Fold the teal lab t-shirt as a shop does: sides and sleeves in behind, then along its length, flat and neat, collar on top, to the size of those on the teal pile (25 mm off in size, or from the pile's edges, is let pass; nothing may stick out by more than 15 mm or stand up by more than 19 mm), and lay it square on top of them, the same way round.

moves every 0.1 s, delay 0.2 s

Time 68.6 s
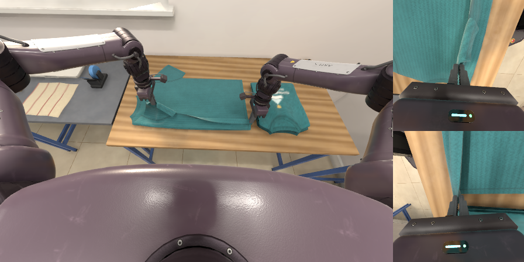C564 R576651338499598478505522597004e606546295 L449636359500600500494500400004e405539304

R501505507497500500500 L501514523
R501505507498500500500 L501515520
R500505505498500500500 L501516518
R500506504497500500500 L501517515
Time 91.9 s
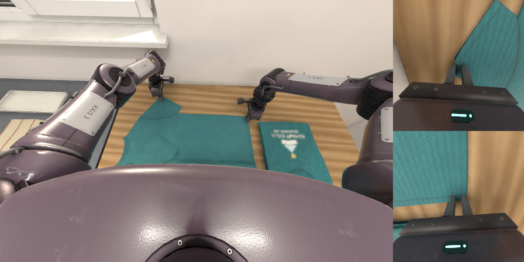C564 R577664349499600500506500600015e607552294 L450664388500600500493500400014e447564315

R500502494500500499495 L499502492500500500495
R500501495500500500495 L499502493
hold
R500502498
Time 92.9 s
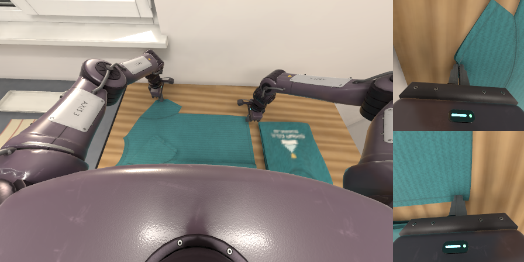C564 R577664347500600500506500600000e608552293 L450664386500600501493501400003e442562316

R499496500500500500540
R499498501500500500536
hold
hold
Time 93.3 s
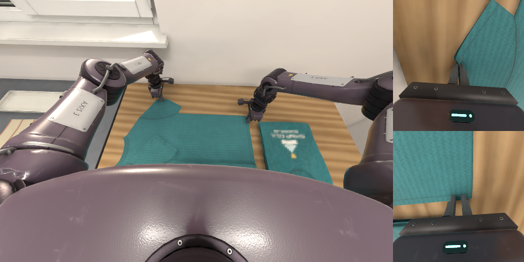C564 R577663346500600500506500600021e608551293 L450664386500600501493501400003e442562316

R499500499
R500502499
R500503499
R499502499
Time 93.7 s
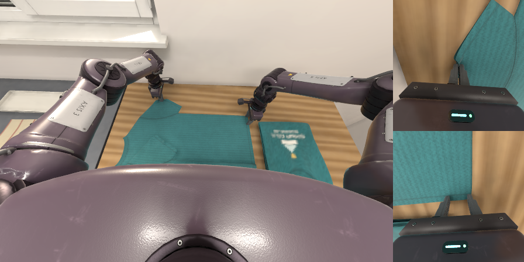C564 R577663347500600500506500600042e608551293 L450664386500600501493501400003e442562316

R499501499
hold
hold
hold
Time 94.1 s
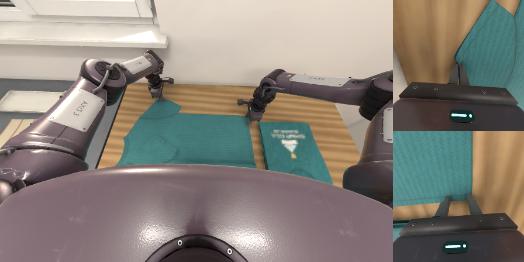C564 R577664347500600500506500600042e607552293 L450664386500600501493501400003e442562316

R499501499
R499502499
hold
hold
hold
R499503499
hold
R499502499
hold
hold
R499502499500500500495
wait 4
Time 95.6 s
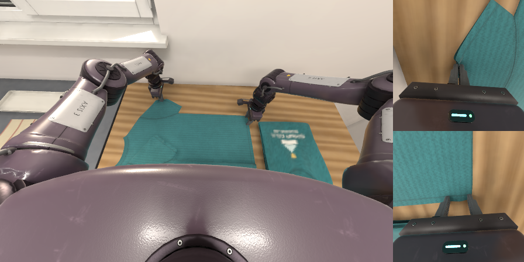C564 R577664347500600499506501600042e607552294 L450664386500600501493501400003e442562316

hold
R500503499500500500495
hold
R500502498
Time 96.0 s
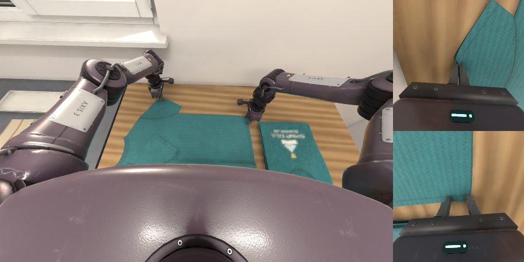C564 R577664347500600499506501600037e607552294 L450664386500600501493501400003e442562316

hold
hold
hold
R500503499
hold
hold
R500502498
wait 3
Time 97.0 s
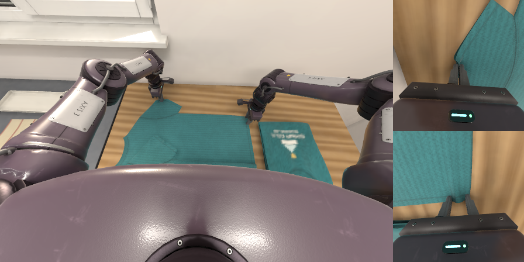C564 R577664347500600499506501600033e607552294 L450664386500600501493501400003e442562316

hold
hold
R500503499
hold
R500502498
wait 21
R500503499
hold
R500502498
hold
hold
hold
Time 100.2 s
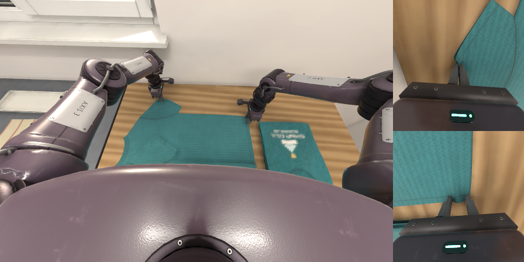C564 R577664347500600499506501600033e607552294 L450664386500600501493501400003e442562316

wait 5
R500503498500500500495
R500503496
R500502495500500500495
hold
R500503496500500500495
R500502495
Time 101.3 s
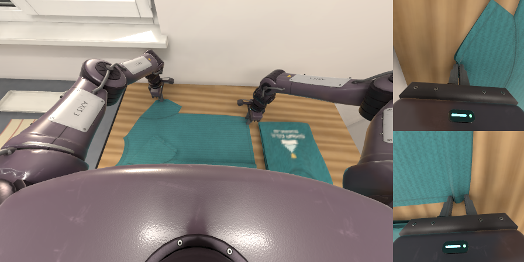C564 R577664346500600500506500600028e608552293 L450664386500600501493501400003e442562316

R500502494
hold
R500503497500500500495
R500503496
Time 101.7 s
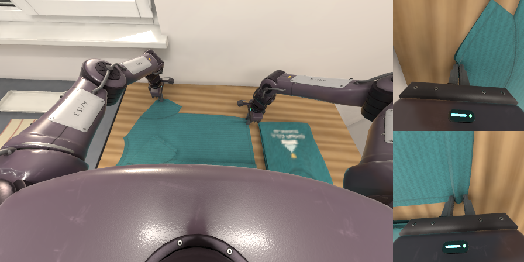C564 R577664345500600500506500600023e608552292 L450664386500600501493501400003e442562316

R500503495
hold
R500502496499500499495
R500502495
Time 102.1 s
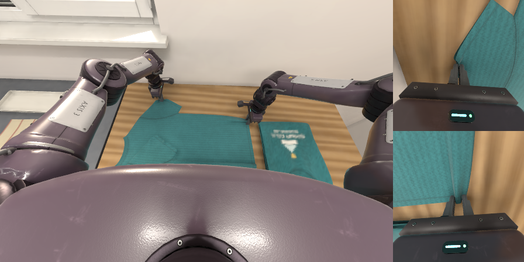C564 R577664345500600500506500600017e609552292 L450664386500600501493501400003e442562316

R500503496500500500500
hold
R500503496500500500494
R500503495500500500494
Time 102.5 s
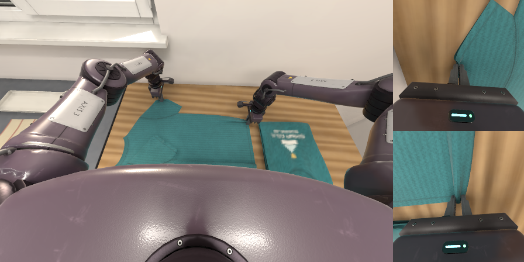C564 R577664344500600500506500600013e609552292 L450664386500600501493501400003e442562316

R501503496
hold
hold
hold
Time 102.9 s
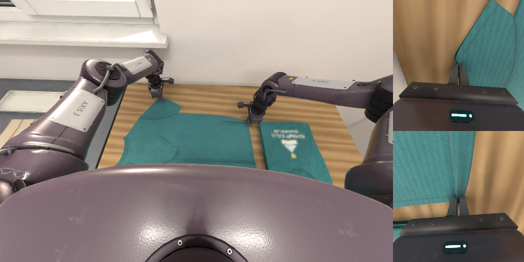C564 R577664343500600500506500600005e610552291 L450664386500600501493501400003e442562316

R500502497
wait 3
L499500496
R501501498 L500498496
R501500497 L500494496
R501498497 L499490496
R500496497 L499486495
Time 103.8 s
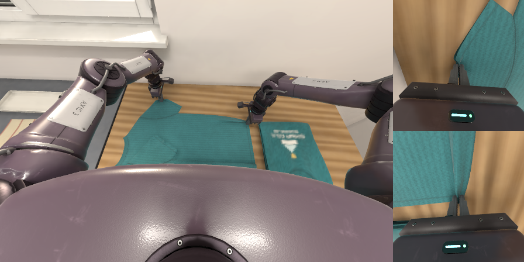C564 R577664343500600500506500600005e610552291 L450664386500600501493501400002e442561316

R500495498 L499484493
R500494498 L499482492e490492501
R499493498 L499481491
R499493497 L499480488
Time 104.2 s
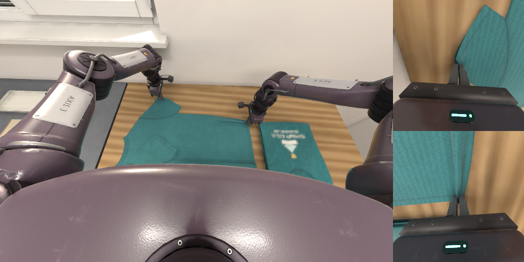C564 R577663342500600500506500600005e610551290 L450659385500600501493501400002e436556316

R500493496 L499478486
R500492495501500500500 L498478483
R499492495503500500500 L499478481
R499492494504500500500 L499479479
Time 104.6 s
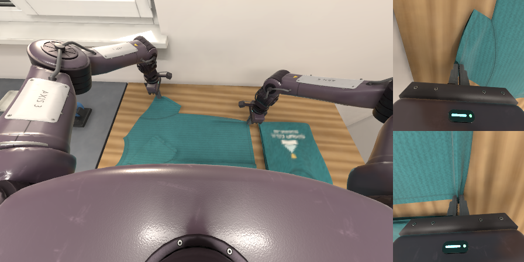C564 R577660341500600500506500600005e612550289 L450650380500600501493501400002e427549315

R499492493504500500500 L499480477
R500493492504501499500 L499481475
R500494493504500499500 L498482474e483485490
R500494492504500500500 L498484472
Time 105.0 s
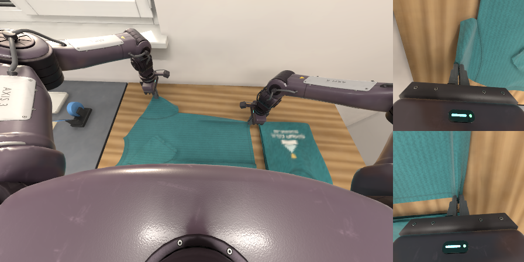C564 R577657339500600505506495600005e616548285 L449641372500600501493501400002e416542311

R500494492504500500500 L499486470
R499495491504500500500 L499487469
R499496491504500500500 L498488468
R500496491504500500500 L498490467
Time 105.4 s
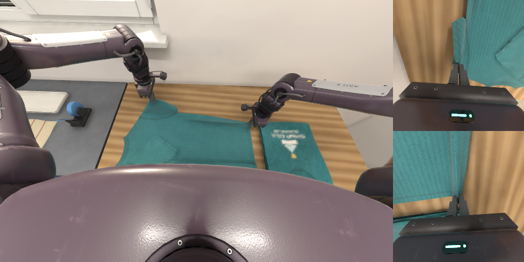C564 R577654336501599511506489599005e619547280 L448634360500600501493501400002e406537305

R499496491504500500500 L498492467
R499497490504500499500 L499494466500500500500e484496485
R500497490504500499500 L499496465501500500500e484497484
R500498490504500500500 L498498465502500500500e485501484
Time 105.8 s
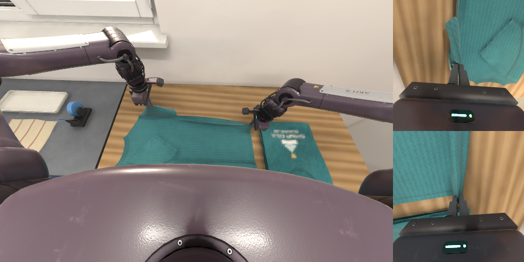C564 R577653333501599517506483598005e623547276 L448629346500600501493501400002e397535298

R500498490504500500500 L498499465502500500500
R499499491504500500500 L498501466502500500500
R499500491504500500500 L498503466502500500500
R500501491504500500500 L499505467502500500500
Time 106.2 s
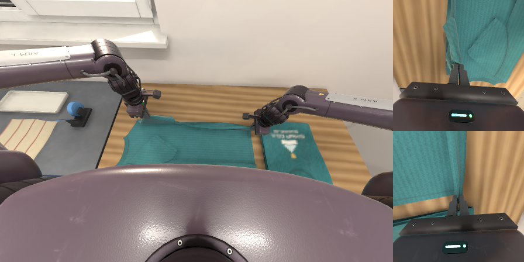C564 R577652329502597523506477597005e625547271 L447629331500600504493504400002e389535290

R500501491504500500500 L499507468502500500500
R499501491504500500500 L499509469502500500500
R499502491504500499500 L499510470502500500500
R500503492504500499500 L499511471502500499500
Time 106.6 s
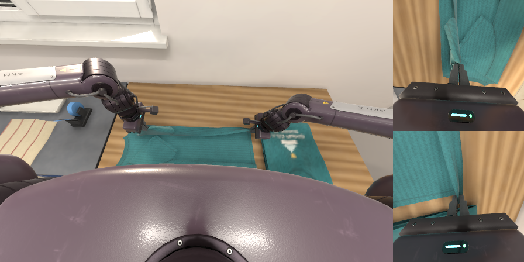C564 R576653325502596529506471595005e628548266 L446631317500600508493508401002e383538282

R500503493504500500500 L498513473502500499500
R499503492504500500500 L498515475502500500500
R500504493505500500500 L499516477502500500500
R500505494505500500500 L499517479502499500500
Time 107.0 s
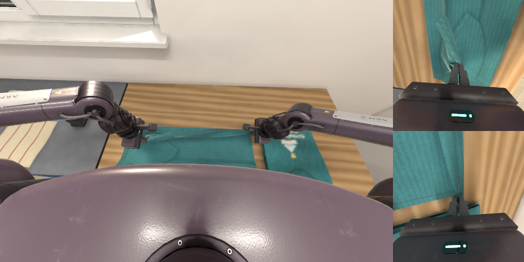C564 R576654322502594535506465594005e629549262 L445636305501599511494511401002e379543276

R500505495504500500500e502507491 L499518481503500500500
R500505495504500500500 L500519484503500500500e498513492
R500505495504500500500 L500519486502500500500e496514492
R500505497503500500500 L499518489502500500500e496512491
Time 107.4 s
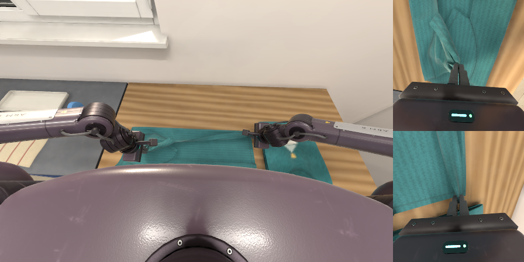C564 R576656320503591541506459591005e631551258 L445644296501599515494515401002e377547272

R500505497503500500500 L499518492502500500500
R500504498503500499500 L499516494502500500500
R500503498503500499500 L500514496
R500503498503500500500 L500512497501500499500
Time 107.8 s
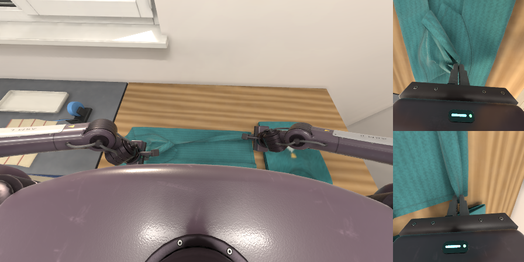C564 R576659319503589545506455589005e631552256 L445652291500598517494517402002e376552269

R500503499 L500510497501500499500e498506493
R500502499501500500500 L500507498
R500501499501500500500 L499505499501500500500
hold
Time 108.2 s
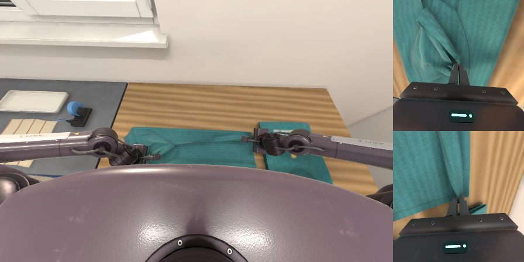C564 R576660318504587548505451587005e631553255 L445658290501598519494519402002e376554267

R500500499
hold
L500500499
hold
hold
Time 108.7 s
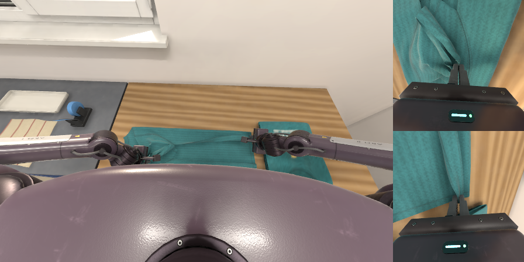C564 R576660318504587549505451587005e631553255 L444659290501598520494520402002e375555266

hold
L500499498
L500498497
L500498495
L500498494
L499498494
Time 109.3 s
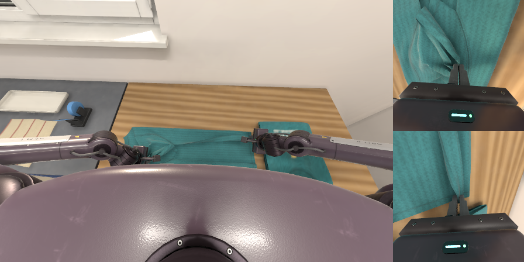C564 R576660318504587549505451587005e631553255 L445659289501598520494520402002e375555266

L499497494
L500497494
L500498495
L499498495
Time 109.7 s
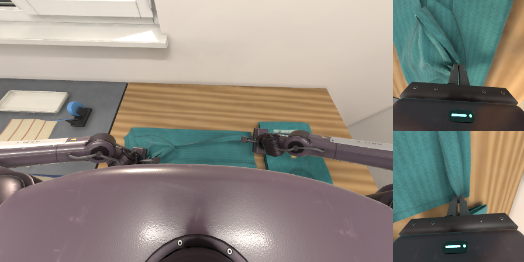C564 R576660318504587549505451587005e631553255 L444658287501598520494520402002e375554264

hold
L500499497
hold
hold
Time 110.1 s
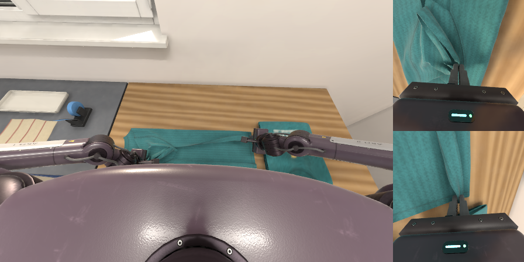C564 R576660318504587549505451587005e631553255 L444657286501598520494520402002e374554263

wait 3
L500501501
L500501502
hold
hold
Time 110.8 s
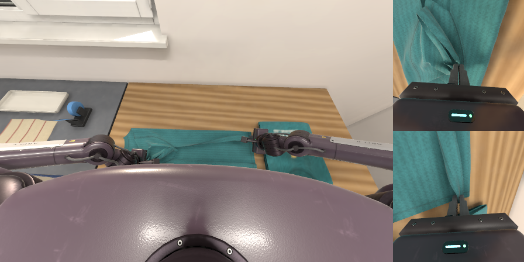C564 R576660318504587549505451587005e631553255 L444658286501598520494520402002e374554263

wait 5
R500499498500500500509 L500500499500500500512
R500499498500500500524 L500500498500500500526
R500499497 L500500496
R499499495 L500499495
hold
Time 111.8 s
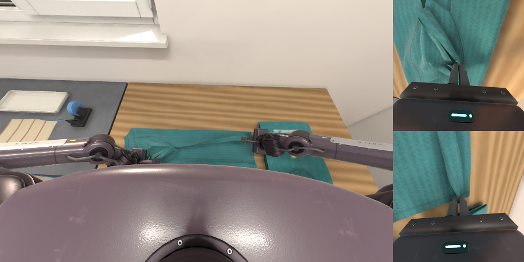C564 R576660318504587549506451587008e631553255 L444658286501598520494520402002e374554263

Le499504494
L499500499
Le499504493
L500500500501500500500
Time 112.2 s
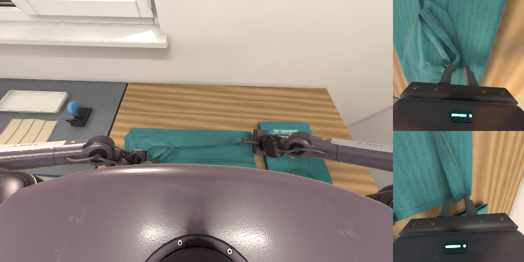C564 R576660317504587549505451587029e631553255 L445657285501598520494520402028e374555262

Le499505494
hold
Le500504495
hold
